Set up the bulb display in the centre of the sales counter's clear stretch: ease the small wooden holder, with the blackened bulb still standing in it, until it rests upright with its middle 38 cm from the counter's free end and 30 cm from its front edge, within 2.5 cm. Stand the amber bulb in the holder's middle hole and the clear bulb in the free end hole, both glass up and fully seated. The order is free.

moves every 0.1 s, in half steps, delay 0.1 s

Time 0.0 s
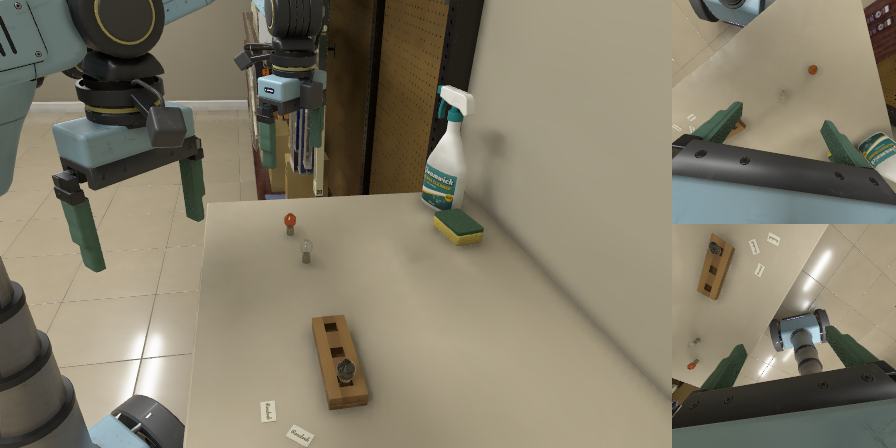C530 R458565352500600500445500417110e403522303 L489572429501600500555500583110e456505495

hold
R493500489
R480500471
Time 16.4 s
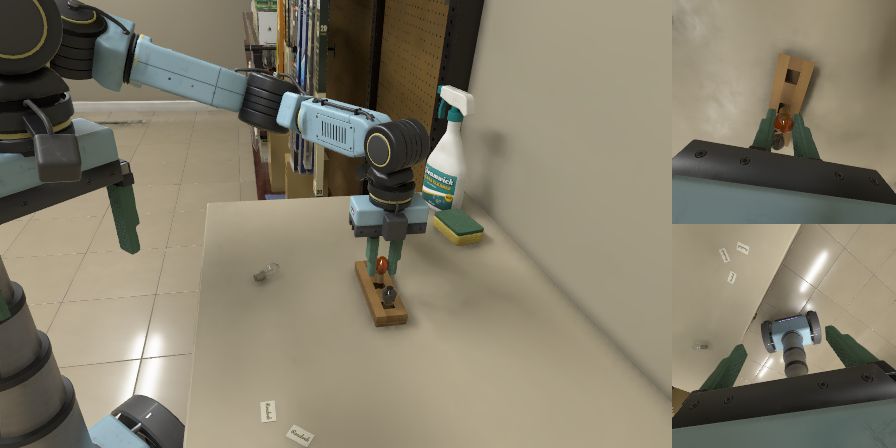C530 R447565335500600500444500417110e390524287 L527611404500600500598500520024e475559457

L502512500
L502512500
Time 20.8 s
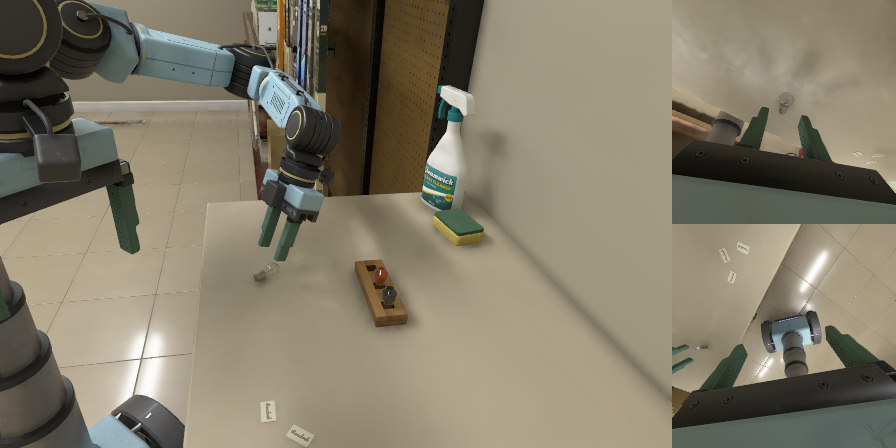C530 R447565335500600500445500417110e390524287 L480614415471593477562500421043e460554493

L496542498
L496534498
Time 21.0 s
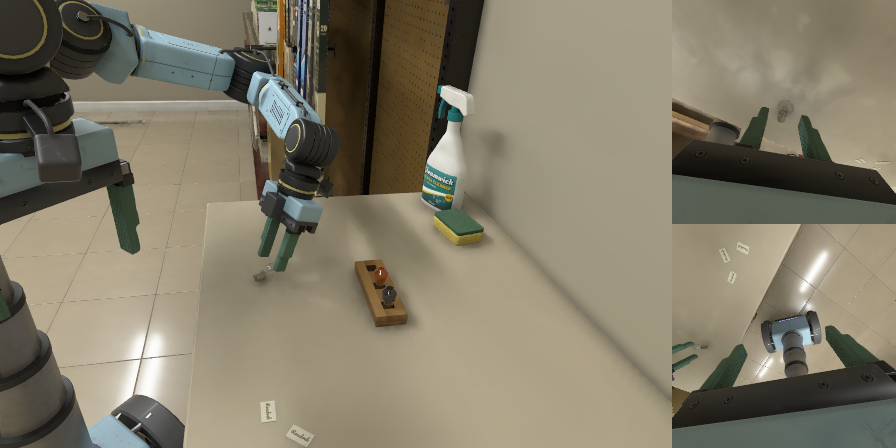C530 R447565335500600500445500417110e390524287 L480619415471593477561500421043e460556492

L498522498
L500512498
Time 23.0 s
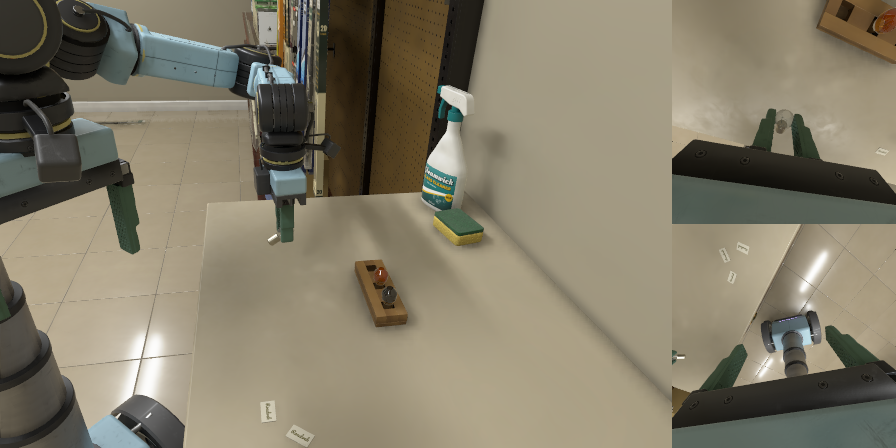C530 R447565335500600500445500417110e390524287 L489602417509600502524500403024e465552487

L560488504505536460500
L560494502503536458500
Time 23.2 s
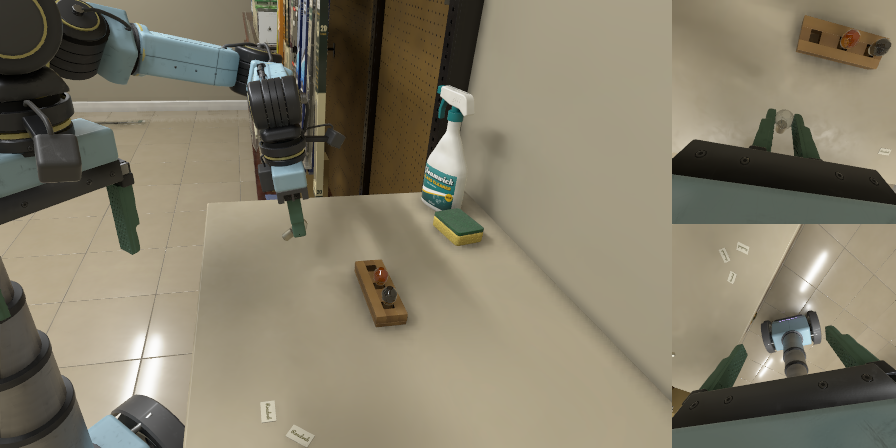C530 R447565335500600500445500417110e390524287 L496600417524597502511500401024e464551489

L562496500499536458500
L560498498497536460500
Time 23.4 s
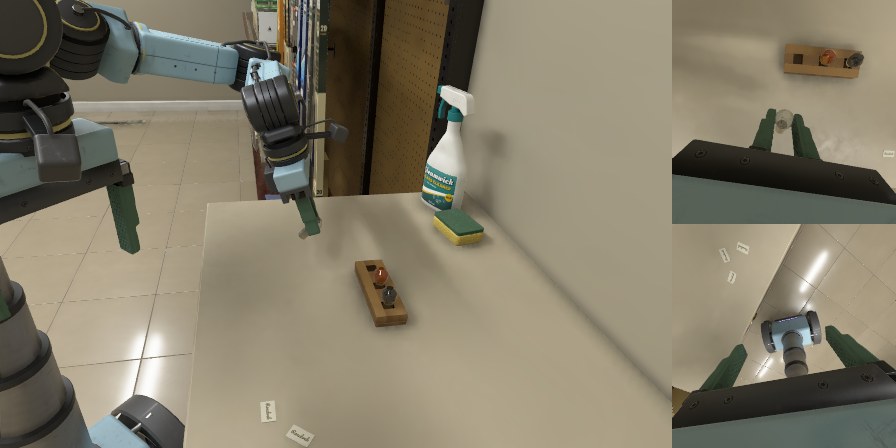C530 R447565335500600500445500417110e390524287 L502599417539592499497500400024e463550491

L560500498493536459500
L558502496489536459500
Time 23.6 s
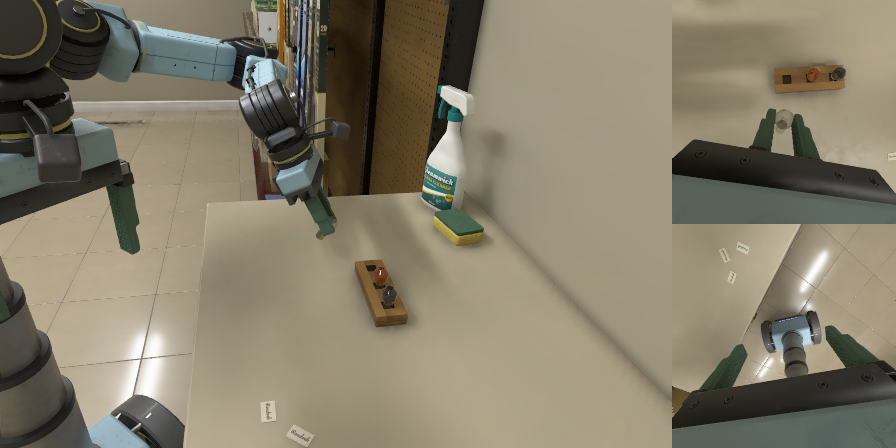C530 R447565335500600500445500417110e390524287 L509599417552585492484500401024e460548495

L559504494487536459500
L555508494485536461500
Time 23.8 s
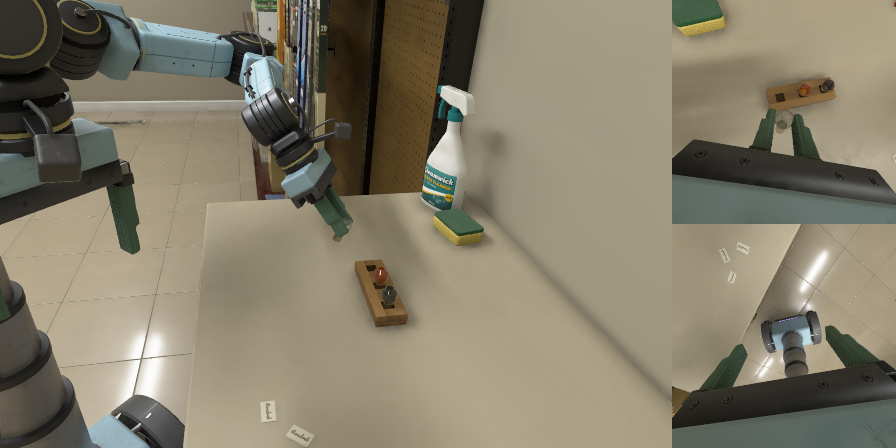C530 R447565335500600500444500417110e390524286 L515599417562576480470500405024e458546498

L551516494483536463500
L542522495480534465500
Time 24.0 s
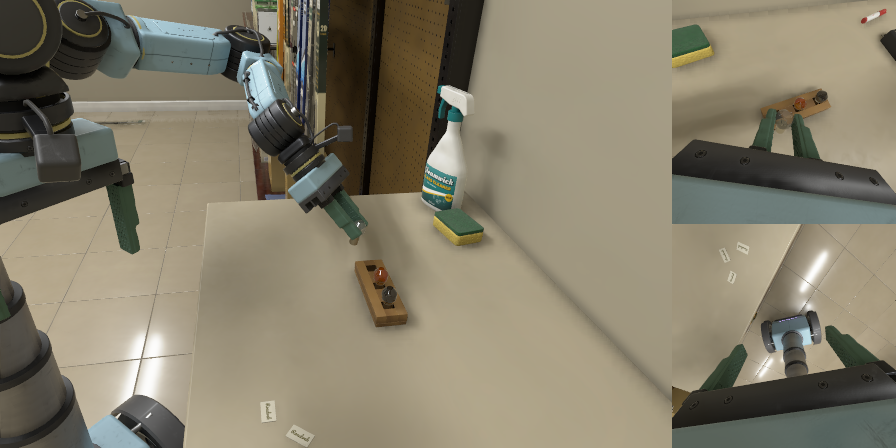C530 R447565335500600500444500417110e390524286 L521600416569565468457500410024e455545501

L526532498486524477500
L512538499
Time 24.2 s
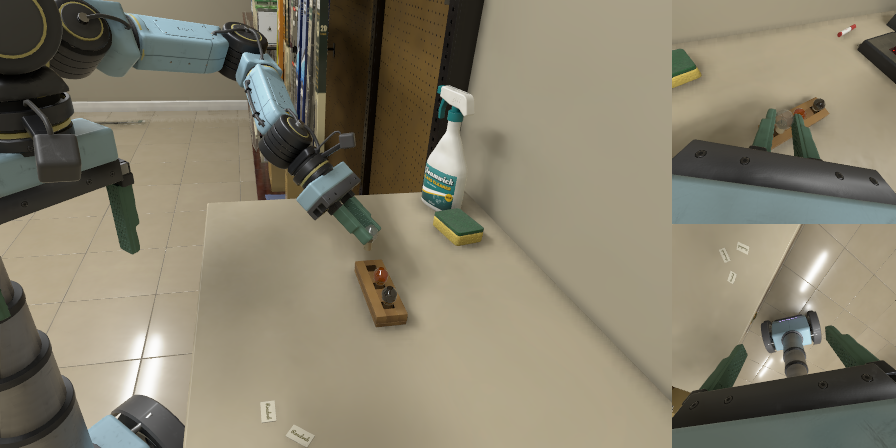C530 R447565335500600500444500417110e390524286 L525603415571554455447501415024e454546502

L506528498498502498500
L502514498498500500500
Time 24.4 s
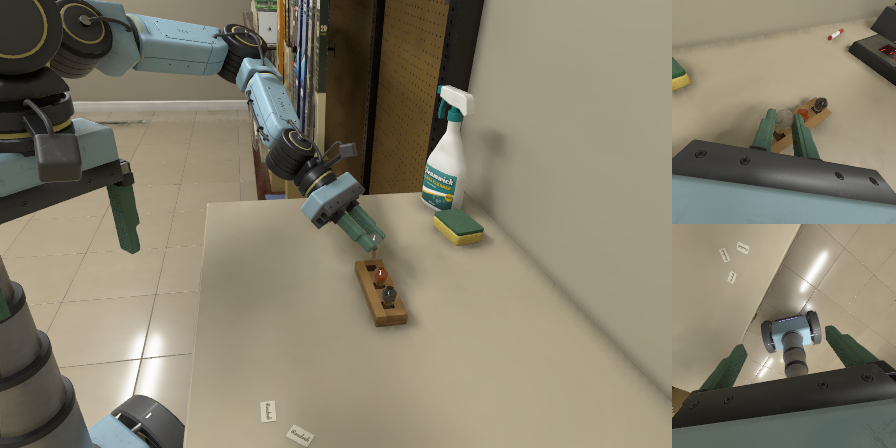C530 R447565335500600500445500417110e390524287 L526607415571552453445500417024e455548501

hold
L500502502
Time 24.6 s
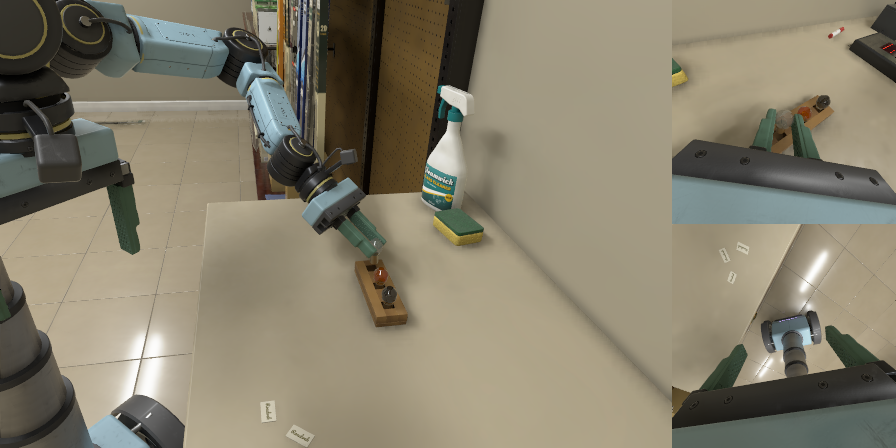C530 R447565335500600500444500417110e390524287 L526608415571552453445500417024e455548501

hold
hold
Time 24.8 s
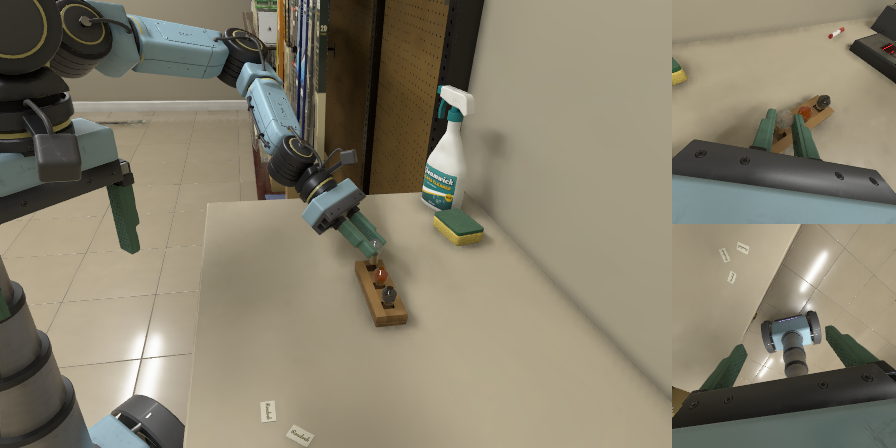C530 R447565335500600500445500417110e390524287 L526608415571552453445500417024e454548501

hold
L500502500
L498506500
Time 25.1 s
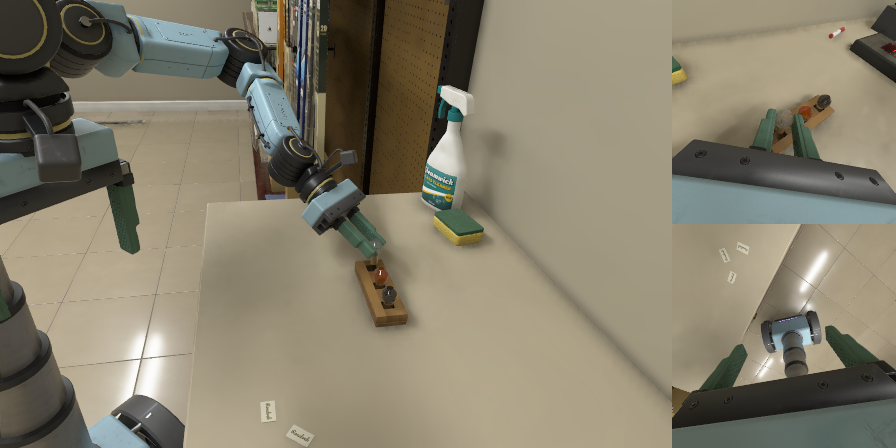C530 R447565335500600500445500417110e390524287 L526608415571552453445500417024e454548501

L496510500
L498510500
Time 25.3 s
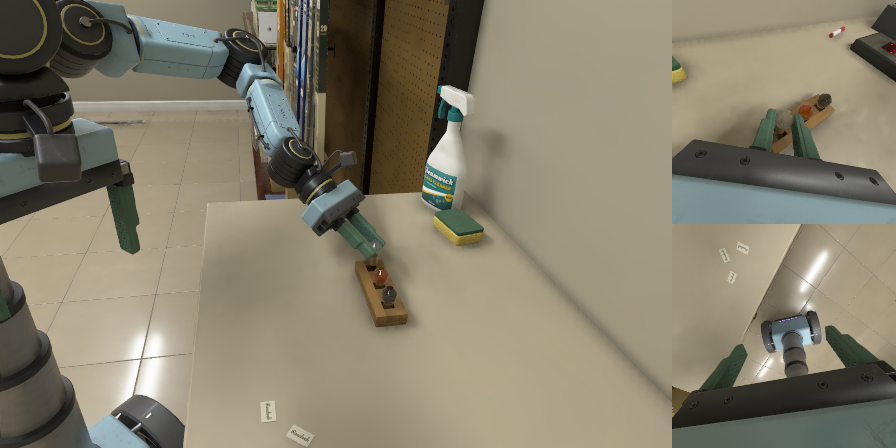C530 R447565335500600500445500417110e390524287 L526609415571552453445500417024e454549501

L500510500
L500510500
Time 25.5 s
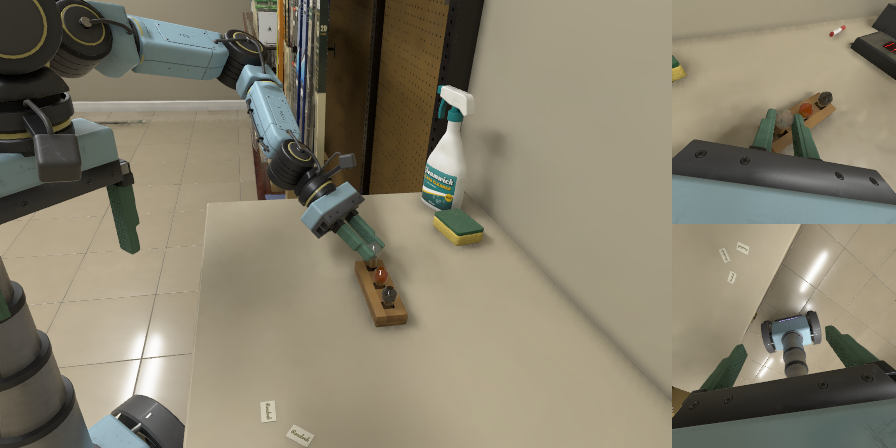C530 R447565335500600500445500417110e390524287 L526610415571552453445500417024e454549501

L498512500
L500512500
